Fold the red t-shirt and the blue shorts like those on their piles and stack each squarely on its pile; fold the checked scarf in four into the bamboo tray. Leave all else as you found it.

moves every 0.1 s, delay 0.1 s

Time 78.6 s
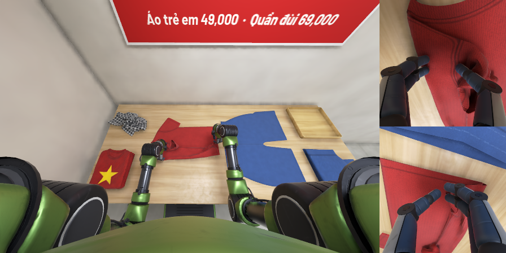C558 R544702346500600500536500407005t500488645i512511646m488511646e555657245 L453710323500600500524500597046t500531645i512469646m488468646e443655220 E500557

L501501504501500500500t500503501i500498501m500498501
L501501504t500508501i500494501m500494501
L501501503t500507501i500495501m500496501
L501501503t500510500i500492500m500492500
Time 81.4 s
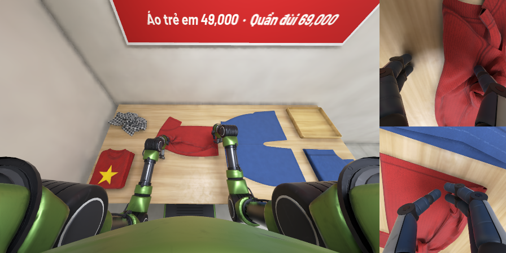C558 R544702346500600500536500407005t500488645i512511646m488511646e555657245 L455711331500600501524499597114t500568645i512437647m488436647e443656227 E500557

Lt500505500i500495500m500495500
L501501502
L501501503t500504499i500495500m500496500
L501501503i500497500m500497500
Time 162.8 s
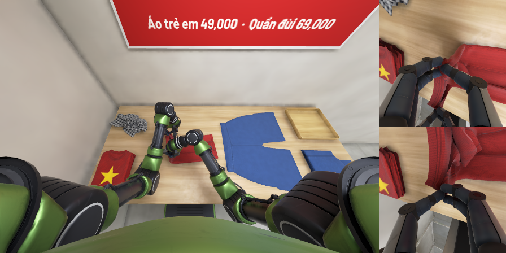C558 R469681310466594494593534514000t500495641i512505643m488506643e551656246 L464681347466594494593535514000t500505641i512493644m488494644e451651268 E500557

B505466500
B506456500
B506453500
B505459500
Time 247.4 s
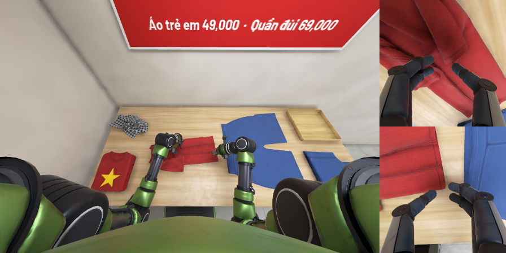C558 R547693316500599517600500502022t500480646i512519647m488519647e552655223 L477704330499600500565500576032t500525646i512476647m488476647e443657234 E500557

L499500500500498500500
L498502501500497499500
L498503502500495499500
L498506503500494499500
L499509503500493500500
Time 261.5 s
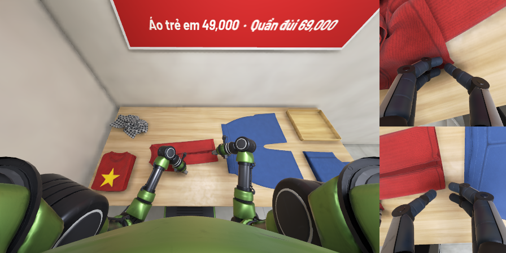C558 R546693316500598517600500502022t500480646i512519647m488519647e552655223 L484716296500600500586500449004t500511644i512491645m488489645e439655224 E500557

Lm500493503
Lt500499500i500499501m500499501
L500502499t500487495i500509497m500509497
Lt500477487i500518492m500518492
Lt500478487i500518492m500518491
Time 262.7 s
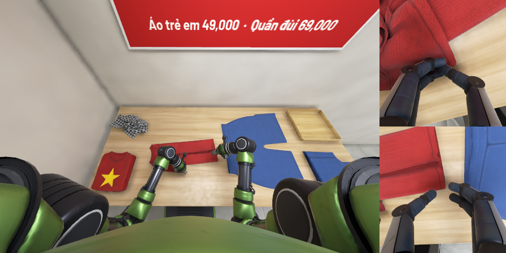C558 R546693316500598517600500502022t500480646i512519647m488519647e552655223 L484716296500600500586500449000t500502641i512497643m488497643e439655224 E500557

Lt500500501i500501500m500501500
Lt500492496i500507497m500507497
Lt500482489i500515492m500515492
Lt500480487i500517491m500517491
Li500517491
L500501499
hold
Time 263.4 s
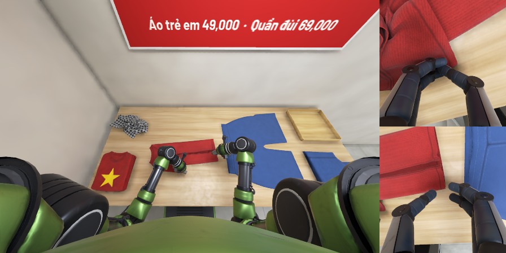C558 R546693316500598517600500502022t500480646i512519647m488519647e552655223 L484716296500600500586500449000t500499640i512499643m488499643e439655224 E500557

L500502499
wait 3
L499497499
L499491499
L498483501
L496476503m500516491
L494470508500499501500
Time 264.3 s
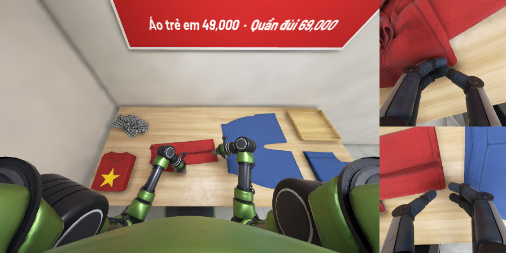C558 R546693316500599517600500502022t500480646i512519647m488519647e552655223 L483713296500600500586500449000t500499640i512499643m488499643e439655224 E500557

L492468512
L493476510500499500500
L495486506500499500500
L498495502
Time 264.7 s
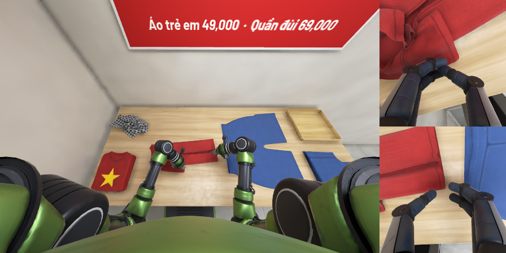C558 R546693316500598517600500502022t500480646i512519647m488519647e552655223 L481704299500600500587500450000t500499640i512499643m488499643e440656226 E500557

Lt500483489m500515492
Lt500489493i500511495m500510495
Lt500492495i500508496m500508496
L500500498500499500500t500501499i500499499m500499499
L501500497500497500500t500516504i500486503m500486503
L501501495500495500500t500524505i500479504m500478504
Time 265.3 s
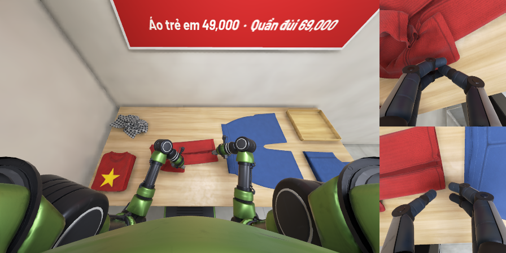C558 R546693316500598517600500502022t500480646i512519647m488519647e552655223 L481704300500600500587500451000t500501640i512498643m488498644e441656226 E500557

L502502494500493500500i500480504
L502505494500491500500
L502508493500489500500i500495500m500495500
L502510494501488500500
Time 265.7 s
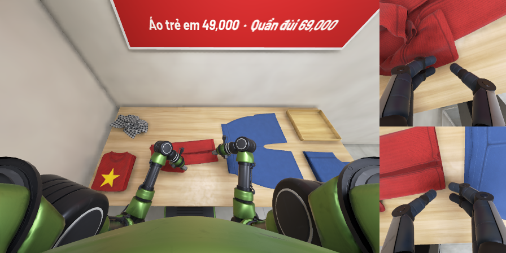C558 R546693316500598517600500502022t500480646i512519647m488519647e552655223 L481704299500600499590500457028t500523645i512478647m488478647e440656224 E500557

L502513494501489500500t500500501m500500499
L502517495501490500500
L502519495500491500500t500499500i500501500m500501500
L502518496500493500500m500501500
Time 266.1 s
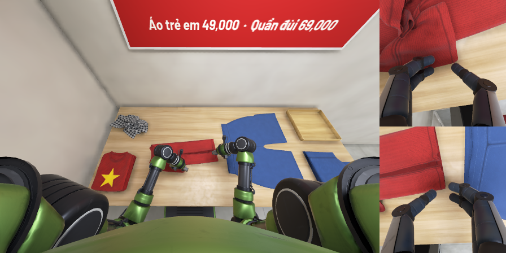C558 R546693316500598517600500502022t500480646i512519647m488519647e552655223 L482708297500600500595500468030t500525646i512477647m488477647e439655221 E500557

L501515497500495499500t500499500
L501510498
hold
hold
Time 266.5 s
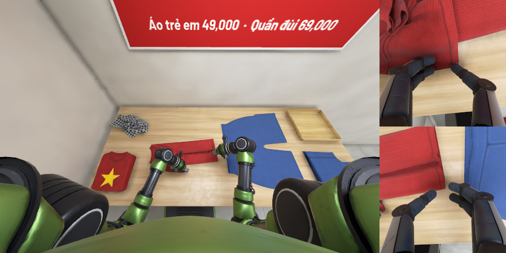C558 R546693316500598517600500502022t500480646i512519647m488519647e552655223 L482714296500600500597500474029t500524645i512478647m488478647e438654219 E500557

hold
hold
Lt500498500i500502500m500501500
L500501499t500490497i500508498m500507498
L500502499t500483494i500514496m500513496
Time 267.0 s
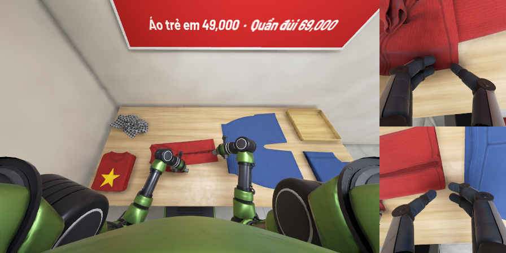C558 R546693316500598517600500502022t500480646i512519647m488519647e552655223 L483714296500600500597499474027t500523646i512479647m488478647e438654219 E500557

L500503499t500481492i500515495m500515495
L500503500t500490497i500508498m500509498
L500503500t500499501i500502500m500502500
L500503500t500516506i500488504m500489504
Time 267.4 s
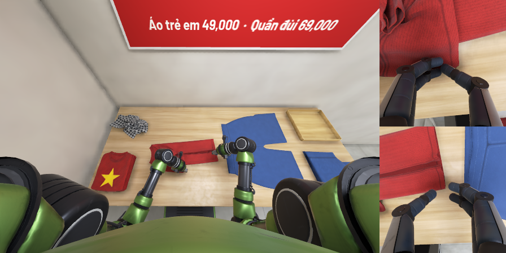C558 R546693316500598517600500502022t500480646i512519647m488519647e552655223 L483715296500600500597499474000t500505639i512492643m488492643e438654219 E500557

hold
L500499499
Lt500509502i500491502m500492502
Lt500506502i500492502m500493502
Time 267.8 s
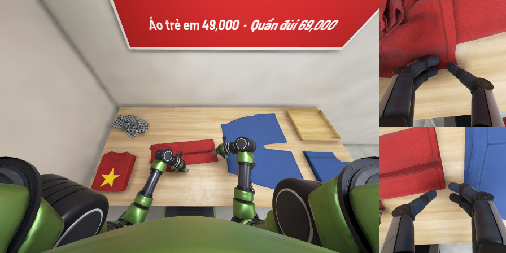C558 R546693316500598517600500502022t500480646i512519647m488519647e552655223 L483715296501600500597499475017t500518644i512484645m488483646e438654219 E500557

Lt500505502i500493502m500494502
Li500494502
Lm500495501
Lm500496501
Lt500497499i500501500m500501500
L499502499t500491497i500506498m500507498
Lt500485495i500510497m500512497
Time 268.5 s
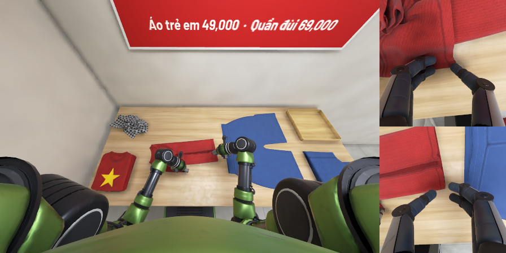C558 R546693316500598517600500502022t500480646i512519647m488519647e552655223 L483715296501600500597499474025t500522646i512480647m488479647e438654219 E500557

L499502499t500486495i500511497m500512497
L500502499t500493497i500506498m500507498
Lt500499500i500502500m500502500
L500502499t500503502i500499501m500499501
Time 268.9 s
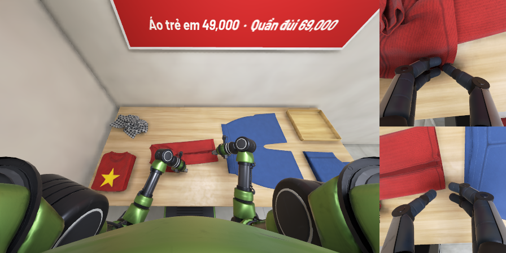C558 R546693316500598517600500502022t500480646i512519647m488519647e552655223 L483716296500600500597500475001t500508641i512490644m488491644e438654219 E500557

Lt500504503i500498502m500497502
L500502499t500504503i500497502
Lt500504502m500497502
hold
Lt500505502i500496502m500496502
Lt500506502i500495502m500494502
Lt500506502i500494502m500493502
L499502499t500507502i500493502m500493502
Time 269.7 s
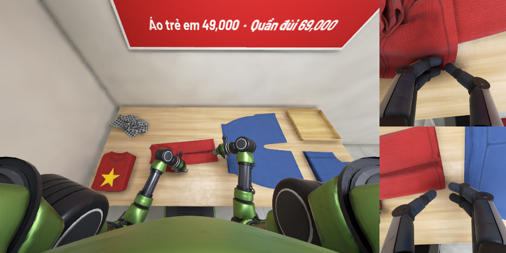C558 R546693316500598517600500502022t500480646i512519647m488519647e552655223 L483715296501600500597499475006t500513644i512489645m488489645e438654219 E500557

Lt500507502i500493502m500492502
Lt500504502i500495502m500495502
Lt500503501m500497501
Lt500495498i500503499m500504499
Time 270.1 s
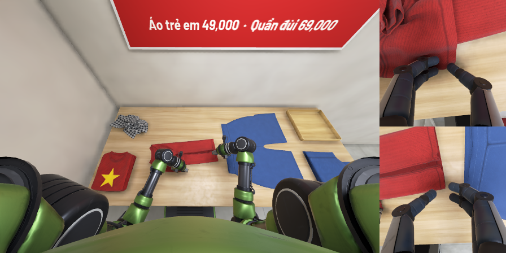C558 R546693316500598517600500502022t500480646i512519647m488519647e552655223 L483715296501600500597499474015t500517645i512485646m488485646e438654219 E500557

L499502499t500489495i500508497m500509497
Lt500481491i500514494m500515494
Lt500475486i500520491m500520491
L500501499t500480488i500517492m500517492
L500501499i500516493
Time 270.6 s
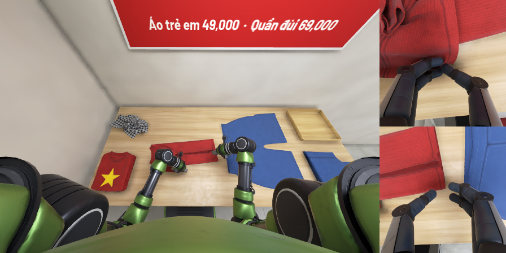C558 R546693316500599517600500502022t500480646i512519647m488519647e552655223 L483716296500600500597500475000t500505640i512492643m488494643e438654219 E500557

L500502499t500483490m500515493
Lt500483491
Lt500484491i500515494m500514493
Lt500485492i500514494m500513494
L500502499t500486493i500513495
Lt500487494i500512495m500511495
Lt500482490i500516493m500515493
Lt500481489i500517492m500516492
Lt500481488i500518492m500517491
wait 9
L499494501500499500500
L497485502500497500500
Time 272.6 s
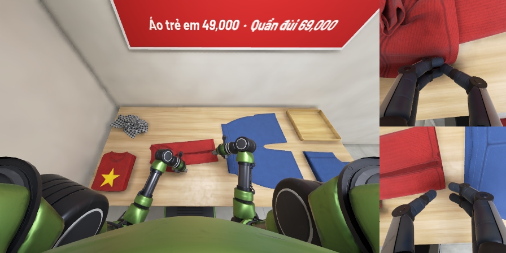C558 R546693316500598517600500502022t500480646i512519647m488519647e552655223 L483716296500600500597500475000t500504640i512493643m488495644e438654219 E500557

L494475506500493500500
L490469509500488500500t500480488
L487468514500484500500
L484469518500480500500
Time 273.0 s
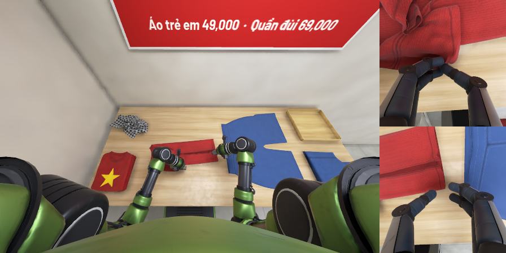C558 R546693316500598517600500502022t500480646i512519647m488519647e552655223 L480709298501600500599499483000t500504640i512493644m488495644e438654218 E500557

L483473522500477500500i500518491m500517491
L482477524500476500500
L483482525500476501500
L484488526500476501500
